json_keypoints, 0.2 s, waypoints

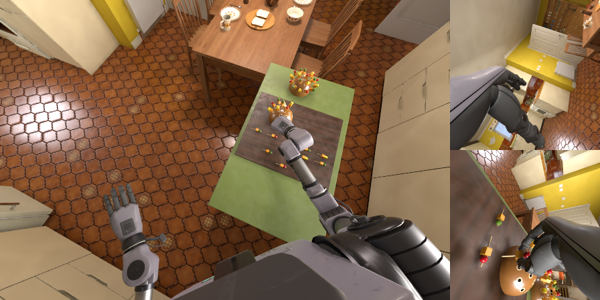R 463 -429 97, 32 -48 -82, 87 49 5, 2, tips 14 34 124, 21 58 125, 5 45 62, -12 43 56, -28 40 51. L 331 315 261, 68 42 -61, -73 29 -62, 96, tips 15 12 123, 26 -105 124, 5 -106 125, -16 -106 122, -40 -102 103. Base. Camera 209 -18 840, 29 -11 -95, -35 -94 0
{"right": {"points": [424.3, -371.9, 195.1, 453.4, -434.4, 96.2, 472.6, -423.5, 97.4], "thumb": [14.4, 34.4, 123.6], "index": [21.5, 58.5, 124.7], "middle": [5.0, 44.7, 62.4], "ring": [-11.8, 43.1, 55.6], "little": [-27.6, 39.7, 51.0]}, "left": {"points": [249.6, 264.7, 333.3, 288.6, 331.4, 224.7, 373.3, 298.2, 296.6], "thumb": [15.0, 12.0, 123.1], "index": [25.9, -105.4, 124.4], "middle": [5.0, -106.2, 125.3], "ring": [-16.1, -106.3, 121.7], "little": [-39.7, -102.0, 103.2]}, "base": [0.0, 0.0, 0.000]}

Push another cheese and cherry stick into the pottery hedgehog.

{"right": {"points": [428.4, -364.0, 189.8, 465.3, -433.1, 98.3, 481.4, -421.3, 98.1], "thumb": [17.6, 45.0, 120.5], "index": [20.5, 48.7, 121.0], "middle": [5.0, 44.7, 62.3], "ring": [-11.6, 43.2, 55.7], "little": [-27.4, 39.7, 50.9]}, "left": {"points": [249.5, 264.7, 333.3, 288.5, 331.4, 224.6, 373.2, 298.1, 296.6]}, "base": [-0.1, -0.1, -0.001]}
